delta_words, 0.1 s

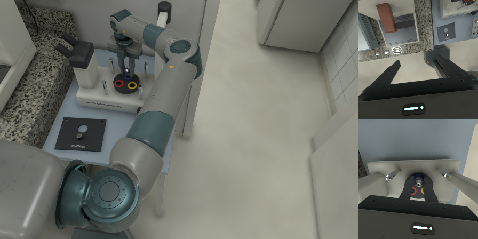R -151 909 838, 0 100 0, 96 0 -29, 31. L -641 522 562, 0 100 0, 99 0 -14, 128. Base. Camera 1032, 7 83 55, 100 -8 0

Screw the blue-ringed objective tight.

R down 1 ccw 26 L right 0 tipaway 0 B500500500
